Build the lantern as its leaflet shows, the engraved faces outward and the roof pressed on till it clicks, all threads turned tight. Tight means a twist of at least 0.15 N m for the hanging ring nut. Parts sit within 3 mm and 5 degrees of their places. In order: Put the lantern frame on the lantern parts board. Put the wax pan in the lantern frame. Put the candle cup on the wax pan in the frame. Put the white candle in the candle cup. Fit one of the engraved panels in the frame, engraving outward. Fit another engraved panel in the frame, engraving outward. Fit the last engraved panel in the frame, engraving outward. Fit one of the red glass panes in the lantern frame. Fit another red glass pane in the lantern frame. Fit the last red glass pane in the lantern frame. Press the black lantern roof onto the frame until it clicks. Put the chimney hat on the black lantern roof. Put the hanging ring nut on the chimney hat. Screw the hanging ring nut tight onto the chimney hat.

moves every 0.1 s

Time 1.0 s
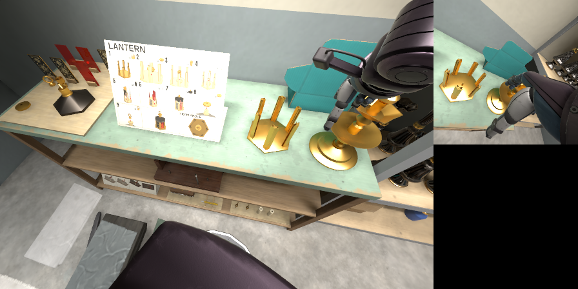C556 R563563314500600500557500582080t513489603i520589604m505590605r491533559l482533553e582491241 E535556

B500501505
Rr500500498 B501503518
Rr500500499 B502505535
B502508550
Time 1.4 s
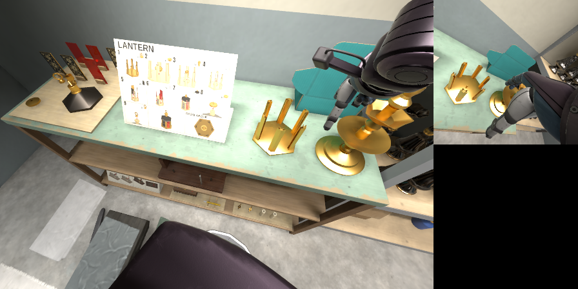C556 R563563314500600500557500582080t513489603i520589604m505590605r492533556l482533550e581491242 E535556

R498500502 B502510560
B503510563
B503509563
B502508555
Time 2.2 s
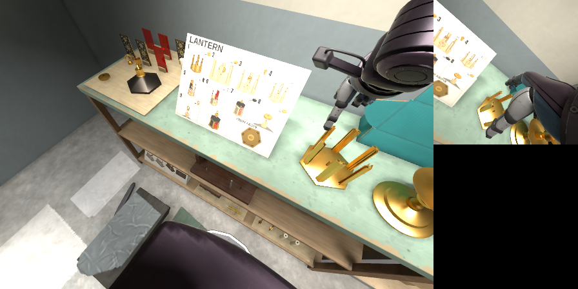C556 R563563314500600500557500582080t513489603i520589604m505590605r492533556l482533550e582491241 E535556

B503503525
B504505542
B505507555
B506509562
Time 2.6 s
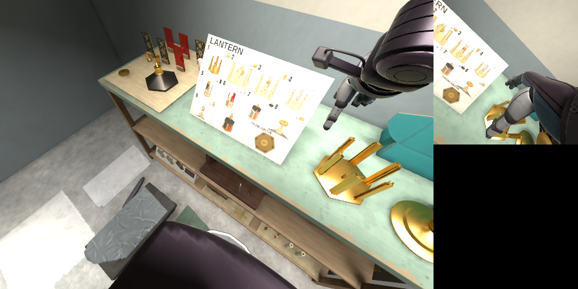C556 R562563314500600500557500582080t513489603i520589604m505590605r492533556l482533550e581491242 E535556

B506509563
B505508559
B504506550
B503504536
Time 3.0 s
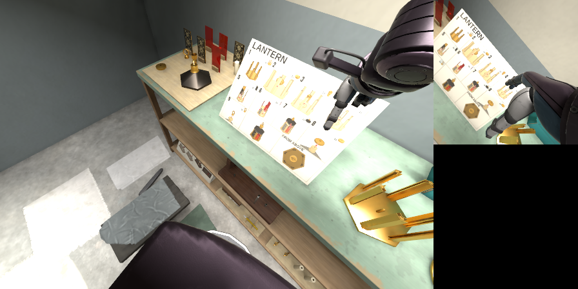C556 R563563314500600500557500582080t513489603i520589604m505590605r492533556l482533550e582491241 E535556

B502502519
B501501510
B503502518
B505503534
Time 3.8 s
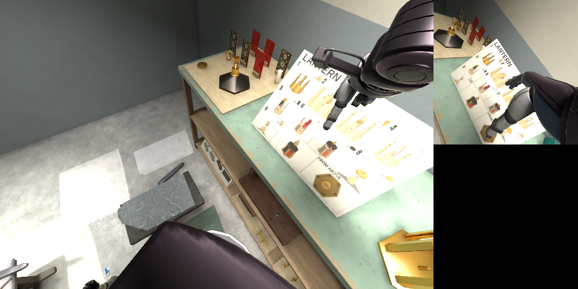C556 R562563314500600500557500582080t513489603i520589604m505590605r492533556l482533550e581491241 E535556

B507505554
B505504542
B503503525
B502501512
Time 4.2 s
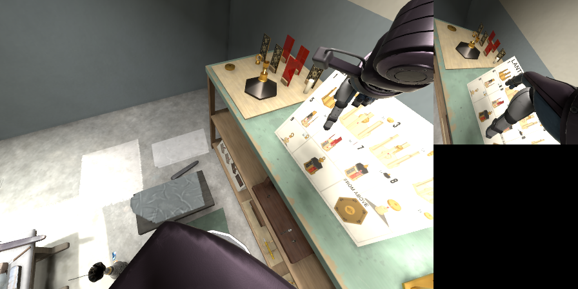C556 R563563314500600500557500582080t513489603i520589604m505590605r492533556l482533550e581491241 E535556

B502500513
B504501527
B507502544
B509503556
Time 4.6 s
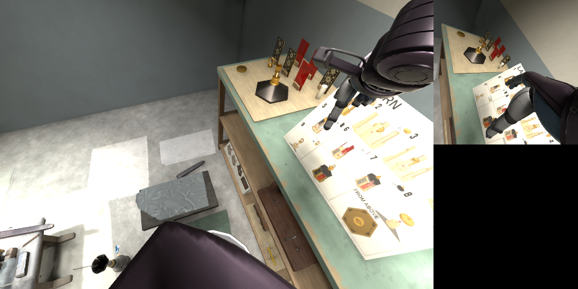C556 R563563314500600500557500582080t513489603i520589604m505590605r492533556l482533550e581491242 E535556

B510503562
B510503563
B509503559
B507503548
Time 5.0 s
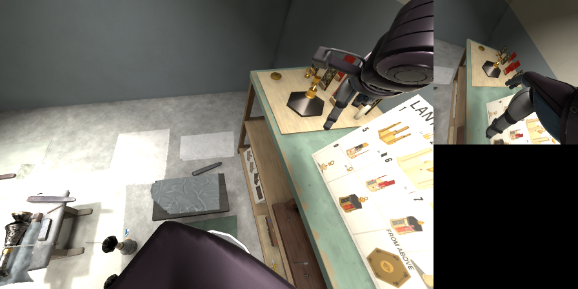C556 R563563314500600500557500582080t513489603i520589604m505590605r492533556l482533550e581491241 E535556

B505502533
B503501518
B502500511
B503499519
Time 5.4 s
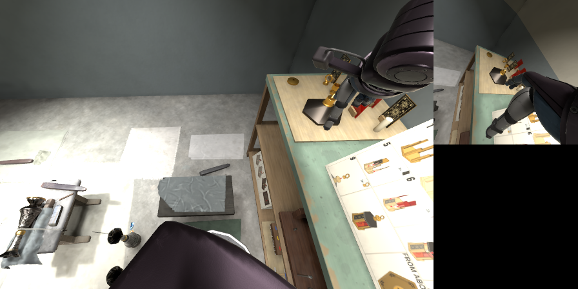C556 R563563314500600500557500582080t513489603i520589604m505590605r492533556l482533550e582491241 E535556

B505499536
B508500551
B510500560
B511500564
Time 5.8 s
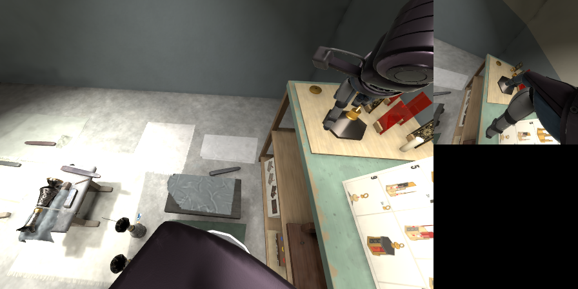C556 R563563314500600500557500582080t513489603i520589604m505590605r492533556l482533550e581491241 E535556

B510500562
B509500553
B507500539
B504500522
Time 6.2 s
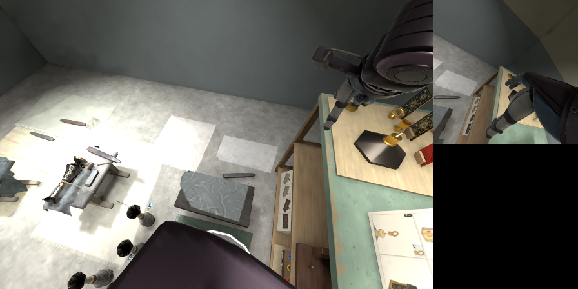C556 R563563314500600500557500582080t513489603i520589604m505590605r492533556l482533550e581491241 E535556

B501500511
B502499515
B505498531
B507497547
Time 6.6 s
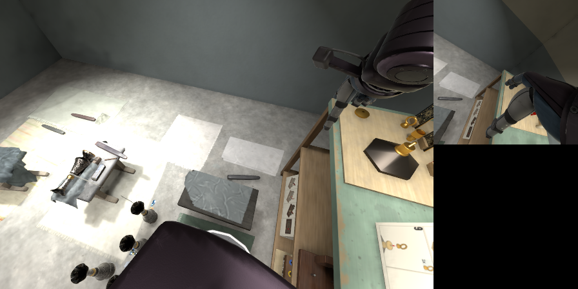C556 R563563314500600500557500582080t513489603i520589604m505590605r492533556l482533550e582491242 E535556

B509497558
B510497564
B509497563
B508497556
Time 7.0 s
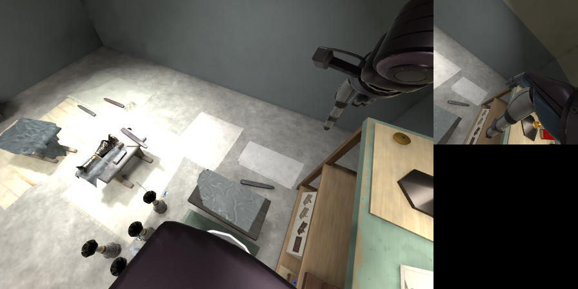C556 R563563314500600500557500582080t513489603i520589604m505590605r492533556l482533550e581491241 E535556

B507497545
B504498529
B502499512
hold
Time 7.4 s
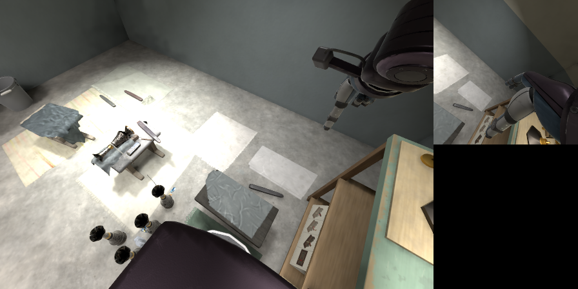C556 R563563314500600500557500582080t513489603i520589604m505590605r492533556l482533550e581491241 E535556

hold
hold
hold
hold
R500499502
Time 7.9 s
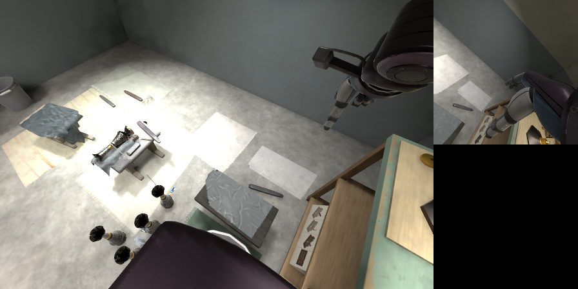C556 R563563314500600500557500582080t513489603i520589604m505590605r492533556l482533550e581491241 E535556

R502498507502499502500e509508501
R506498514503497505500e519516501
R515497520505497507500e528526500
R526497524507498508500e535535498
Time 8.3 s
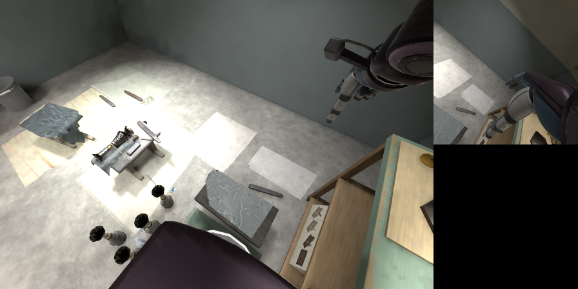C556 R566562319494600504555500584080t513489603i520589604m505590605r492533556l482533550e588497242 E535556

R541499524509500509500e540544494
R558505521509503508500e542552489
R578513514509507507500e541559482
R595524501507512504500e536562475
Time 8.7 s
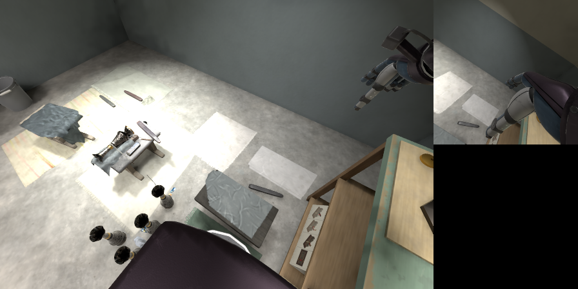C556 R588564328483597516558497581080t513489603i520589604m505590605r492533556l482533550e604517237 E535556

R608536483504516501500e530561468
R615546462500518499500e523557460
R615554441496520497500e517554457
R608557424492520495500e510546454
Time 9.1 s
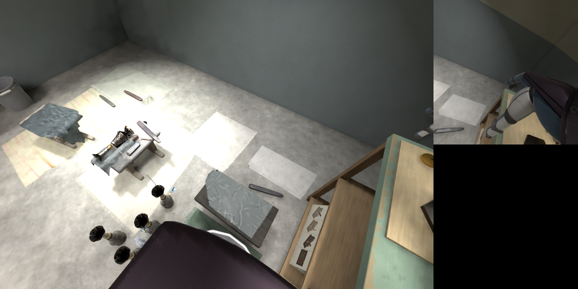C556 R634582315487597520576497565080t513489603i520589604m505590605r492533556l482533550e614541223 E535556

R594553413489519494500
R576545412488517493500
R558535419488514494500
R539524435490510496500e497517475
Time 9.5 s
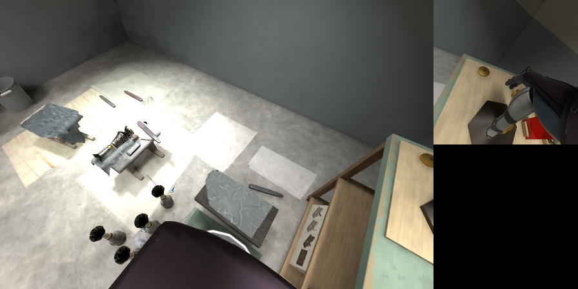C556 R667601280497600506589500546080t513489603i520589604m505590605r492533556l482533550e615551207 E535556

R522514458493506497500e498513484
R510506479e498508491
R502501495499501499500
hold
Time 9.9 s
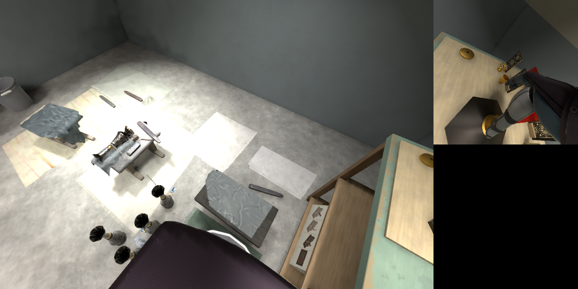C556 R673605268500600500591500541080t513489603i520589604m505590605r492533556l482533550e614554202 E535556

R498499501
hold
R497497500500499500500t500508501i500490501m500492500
R493491501500496500500t500512501i500485501m500488500
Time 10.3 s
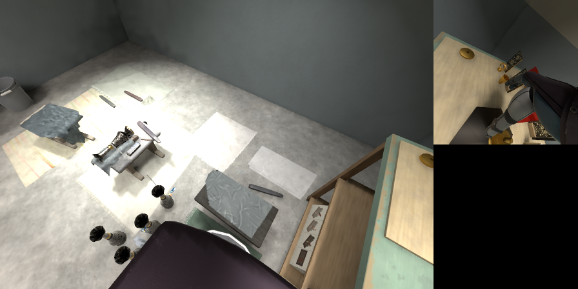C556 R673605268500600500591500541080t513491604i520586605m505588605r492533556l482533550e614554202 E535556

R486484499500492500500t500514501i500487500m500488500
R477478494501490500500t500512500i500489500m500488500
R469476487501490500500t500512500i500488500m500488500
R461476479502491498500t500513500i500488500m500488500
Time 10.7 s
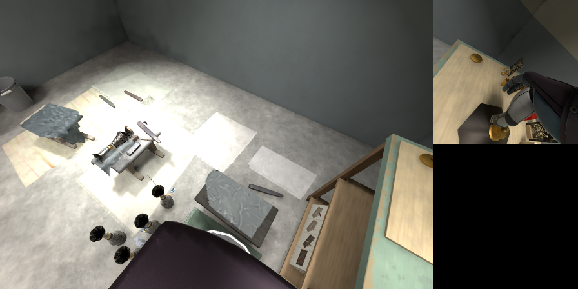C556 R665598266500600501585499552049t513508605i520568605m505571605r492533556l482533550e612552194 E535556

R455477473502493497500t500512500i500488500m500488500
R452478470502495497500t500510500i500495500m500488500
R452479471502497499500t500503500i500495500m500495500
R452479472t500504500m500496500
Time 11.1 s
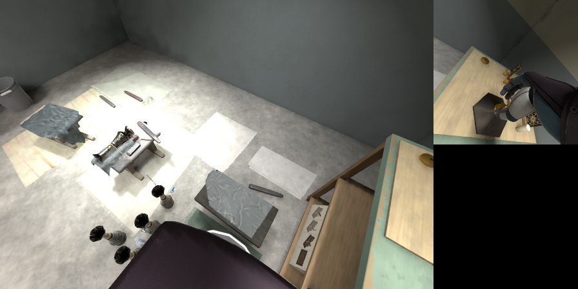C556 R647589255505600504581494558025t513520605i520558605m505557605r492533556l482533550e605549175 E535556

R452478474500500502500t500504499i500496499m500497499
R453478475499499504500t500501500i500499500m500498500e480498472
R456478476498498504500t500501500e481501476
R463480477496496504500e482500480
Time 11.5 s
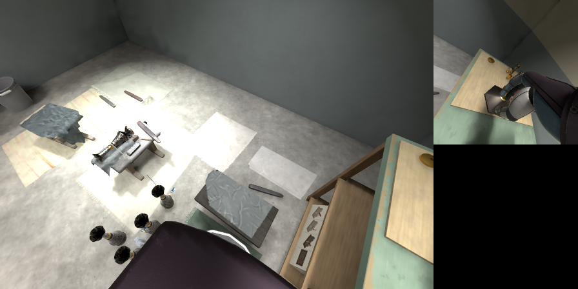C556 R629580244502600504580496559020t513522605i520555605m505555605r492533556l482533550e596547163 E535556

R471483480495495503500e485495485
R480487486495495503500e489491489
R488491491496496502500e493493493
R495495496498497501500e496496497
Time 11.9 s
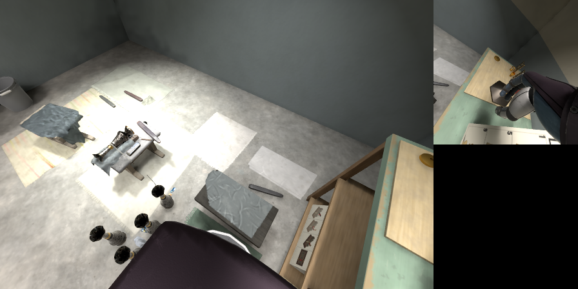C556 R620574238499600498576502564020t513523605i520555605m505555605r492533556l482533550e592545158 E535556

hold
hold
hold
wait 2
R498499502
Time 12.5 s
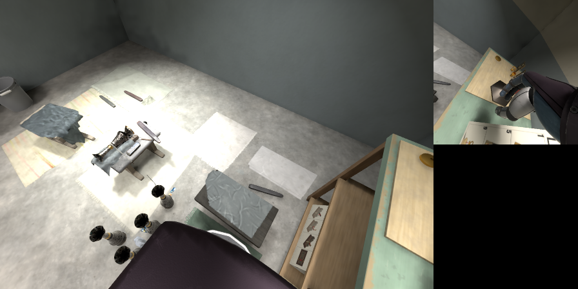C556 R619573237499600498576503565020t513523605i520555605m505555605r492533556l482533550e591544158 E535556

hold
R499500502
hold
hold
hold
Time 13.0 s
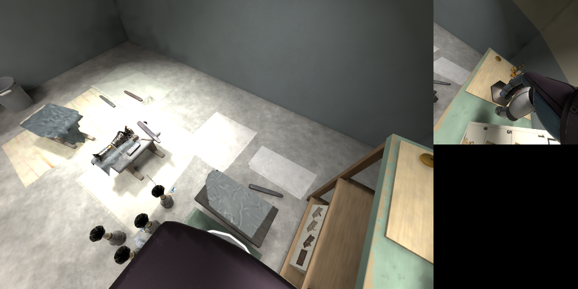C556 R619573238499600498576502565020t513523605i520555605m505555605r492533556l482533550e591544158 E535556

B499503493
B497508477
B495514461
B495517452
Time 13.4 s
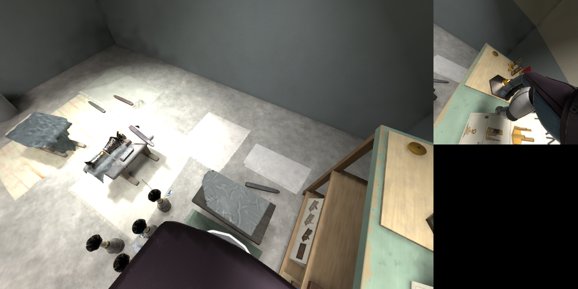C556 R619574238499600498576503565020t513523605i520555605m505555605r492533556l482533550e593544160 E535556

R497498500500500500500 B495516455
B496512466
B498506483
B498504486
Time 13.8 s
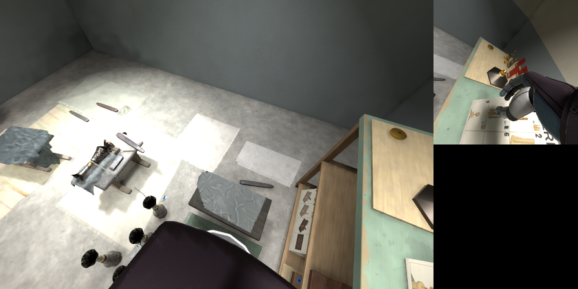C556 R620573237499600498576503565020t513523605i520555605m505555605r492533556l482533550e592544158 E535556

B495508473
B492513457
B491516451
B492515455
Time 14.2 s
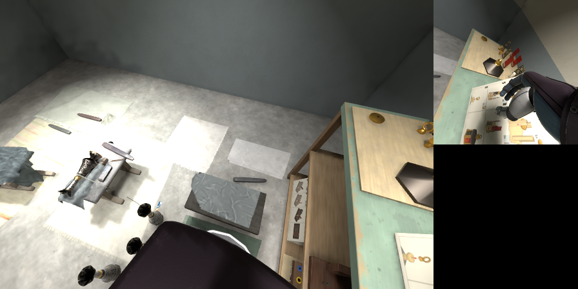C556 R619573238499600498576503565020t513523605i520555605m505555605r492533556l482533550e594544160 E535556

B495509470
B498504485
B497504485
B493508470
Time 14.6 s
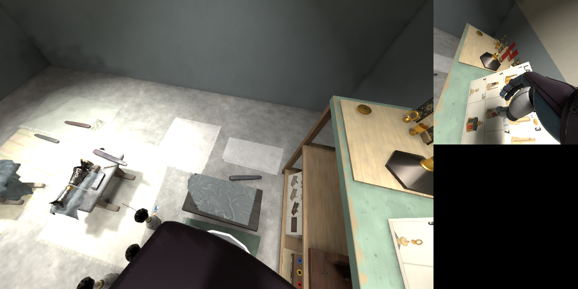C556 R619574237498600497576503565020t513523605i520555605m505555605r492533556l482533550e591544159 E535556

B490513456
B489514452
B491512459
B494507474
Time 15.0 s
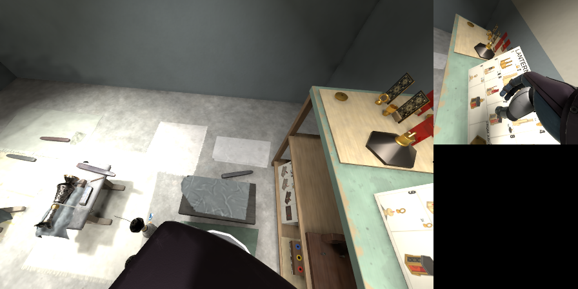C556 R619573238499600498576502565020t513523605i520555605m505555605r492533556l482533550e594545160 E535556

B497504487
B495504482
B491508467
B488511454
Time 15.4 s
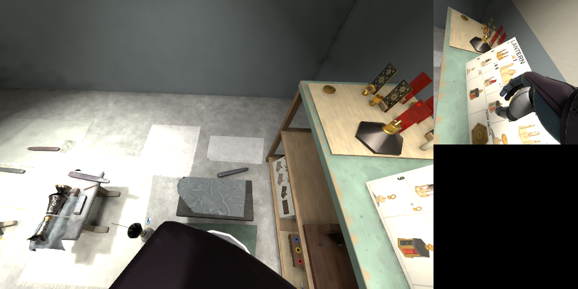C556 R619574237498600497576503565020t513523605i520555605m505555605r492533556l482533550e593544160 E535556

B487512452
B489509461
B494505477
hold
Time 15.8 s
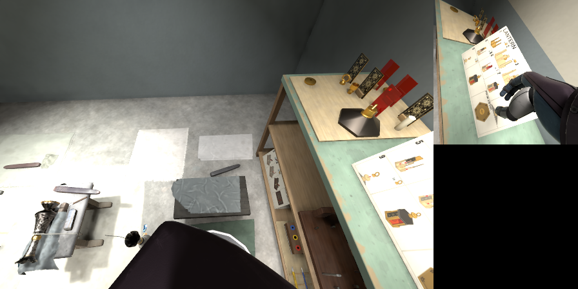C556 R620573238499600498576502565020t513523605i520555605m505555605r492533556l482533550e592545159 E535556

hold
hold
hold
R498499499
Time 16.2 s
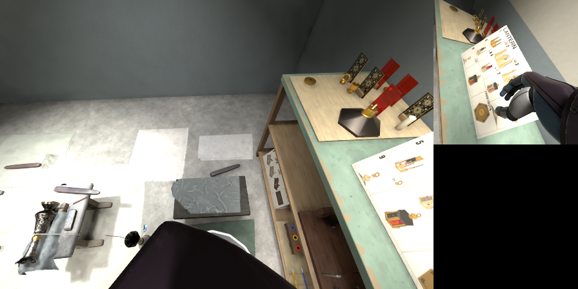C556 R619573237498600498576503565020t513523605i520555605m505555605r492533556l482533550e591544158 E535556

R501502494500498500500
R505505488499496500500e485491487
R509509478498494500500e477485482
R511511471498493500500e472485479
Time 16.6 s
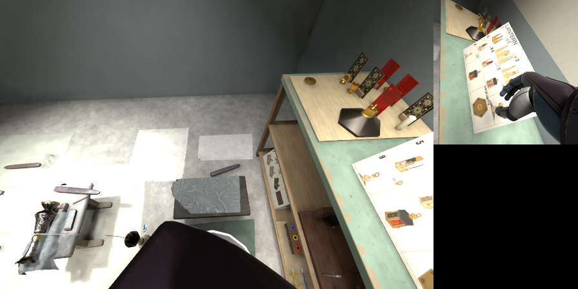C556 R622576231498600496571504570020t513523605i520555605m505555605r492533556l482533550e586541154 E535556

R514513463498491501500
R517515457498489501500
R518517454497488501500
R519517453497488500500
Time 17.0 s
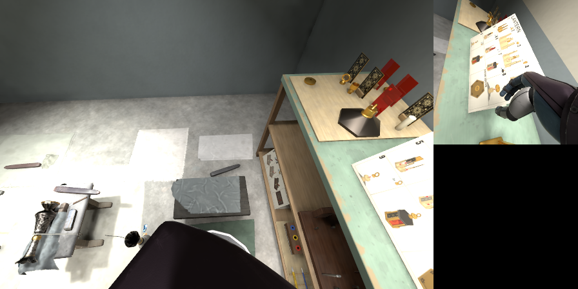C556 R629583213498600493560507580020t513523605i520555605m505555605r492533556l482533550e575539147 E535556

R519517453497488500500e487509492
R518518453497487500500e491512494
R518518454496487500500e497513497
R518517454496488500500
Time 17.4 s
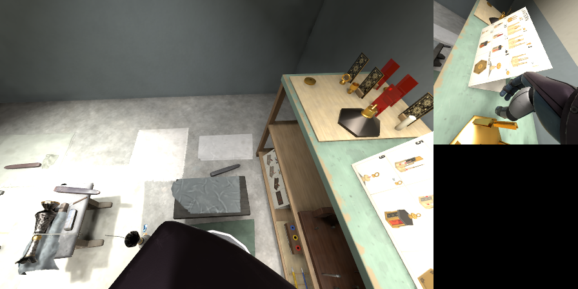C556 R637590193499599489545510589020t513523605i520555605m505555605r492533556l482533550e571543144 E535556

R518516456496488500500
R517516457497488500500
R515514463497490501500
R512511470497492500500e511498506
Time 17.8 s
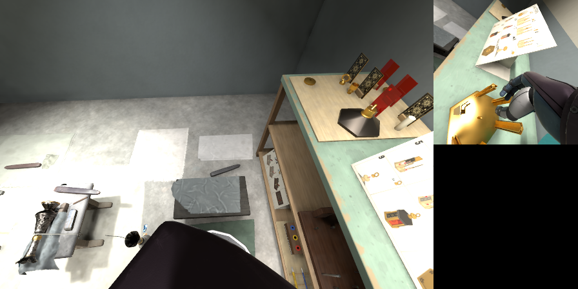C556 R643596178500599486533513594020t513523605i520555605m505555605r492533556l482533550e573547145 E535556

R508508479497494500500e508496505
R505505486498496500500e506498504
hold
R501500499
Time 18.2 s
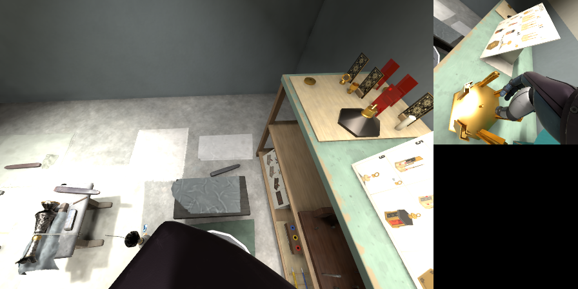C556 R645598171501599484527515595020t513523605i520555605m505555605r492533556l482533550e576546147 E535556

hold
hold
hold
R500507501
R501515500
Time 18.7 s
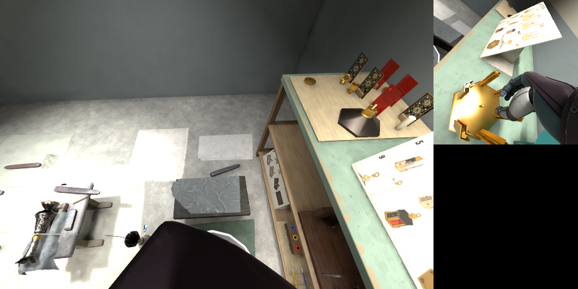C556 R646600171501599484527516595020t513523605i520555605m505555605r492533556l482533550e576546147 E535556

R501523500
R501529501
R500532502
R499532501
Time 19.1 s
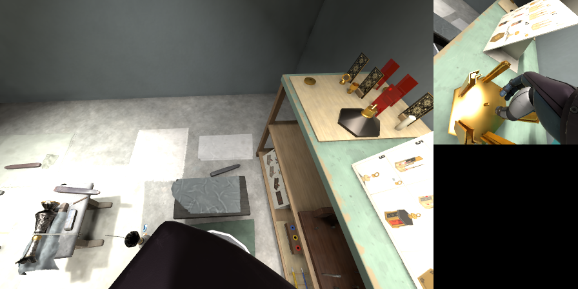C556 R646612170500599484527516595020t513523605i520555605m505555605r492533556l482533550e578549148 E535556

R499532501
R499531501
R499527501
R500521501t500505500i500495500m500495500
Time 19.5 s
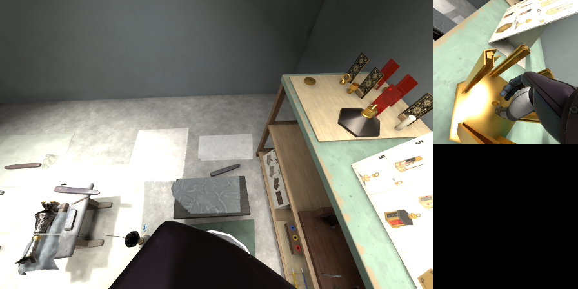C556 R646624170501599484527516595019t513523605i520555605m505555605r492533556l482533550e580554149 E535556

R500517502
R499513501t500505500i500494500m500494500
R499507501t500505500i500494500m500494500
Rt500505500i500494500m500494500
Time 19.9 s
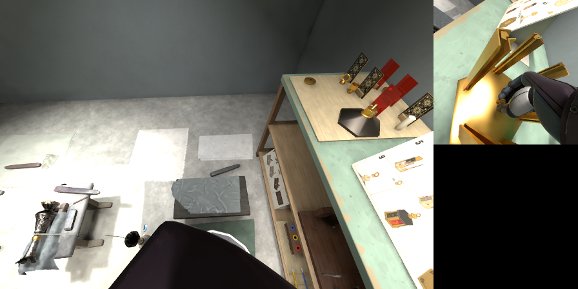C556 R646629170501599484527516595005t513530605i520548606m505547606r492533556l482533550e581556150 E535556

Rt500505500i500494500m500494500
Rt500501499i500498499m500499499
Rt501513495i498493497m500495497r500500499l500500499
Rt503526487i496487493m499490493r500500497l500500498
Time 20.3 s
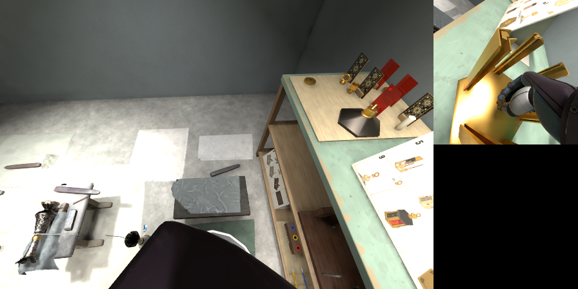C556 R646629170501599484527516595000t513532604i520545606m505542604r492533555l482533550e581556150 E535556

Rt505534481i495482491m499486491
Rt506533479i496480489r500500497l501500498
R501499503t506533478m499491493l501500498
R502496506t506531480i496487493m499491495r500500498
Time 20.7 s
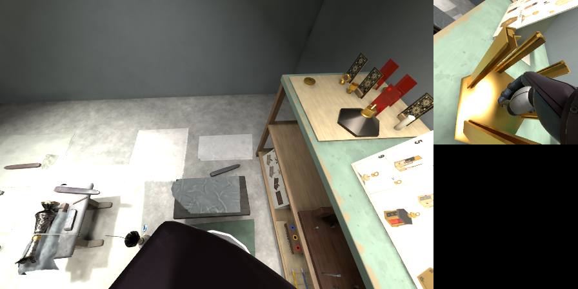C556 R646629170500599483527516595000t513538602i518538602m504536600r492533552l483533547e581556151 E535556

R502492507r500500498l500500498
R502488507t505530480i496487493m499491494r500500498
R501485507t505531479m499490494r500500498l500500498
R501484506i495486492r500501498
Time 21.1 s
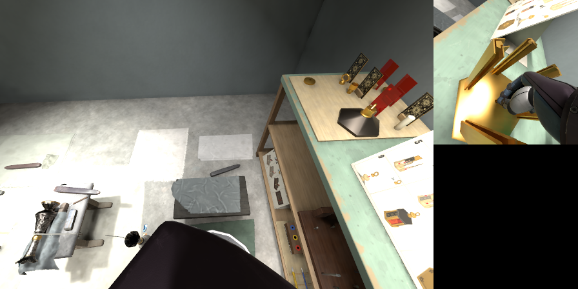C556 R646625171501599484527515595000t513541601i519538603m504535600r492533550l482533545e580555150 E535556

R500488504t505529481i496488493m499491494l500501498
R500492501t505523484i495487493r500501499
R499496500t505523483i496486492m499494496r500501499
Rl500501499
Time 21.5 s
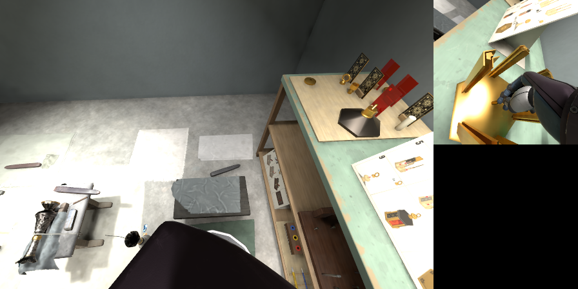C556 R646623170501599484527516595000t512546599i519537603m504532599r492535548l482534543e580553149 E535556

Rr500501499
hold
R500498502t505522484
R500493502t504512492i499494497m500502500r500500501l500500501
R499487502t502493502i502508502m500515504r500499503l501498504
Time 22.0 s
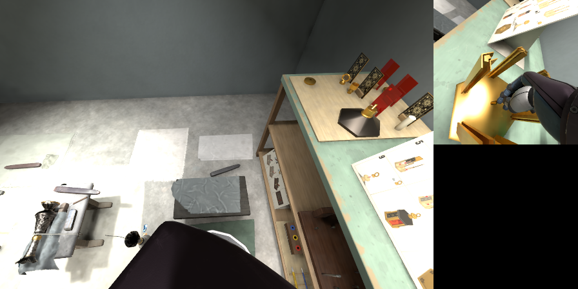C556 R646621171501599484527516595000t513546599i520538603m504534599r492535548l482535543e580553149 E535556

R499480501t501478506i503515504m500519505r500499506l500499505
R499473501t499476506i502515504m500521506r500499504l500498505
R500468502i502512502
R500465503t499490501i500506500r500500502l501499502
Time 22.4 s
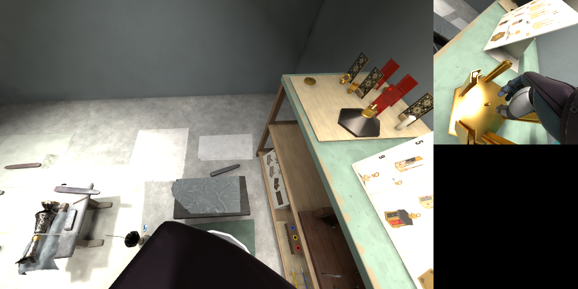C556 R646610171501599484527516595018t513524605i523554607m504555604r492534553l482533549e578550148 E535556

R500468502i499503499
R499473502t500499500i498501499m501501500
R499480502m501500500r500500502l500500501
R499486502
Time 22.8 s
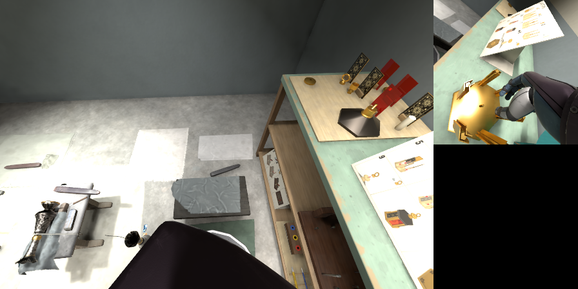C556 R646600171501599484527516595021t512522605i521555606m505557605r492534555l482532550e577546147 E535556

R500492501t500501500i499500500m500499501
R500497501
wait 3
Rt500499500i500502500m500499499
Rt500492501i499510501m500493495
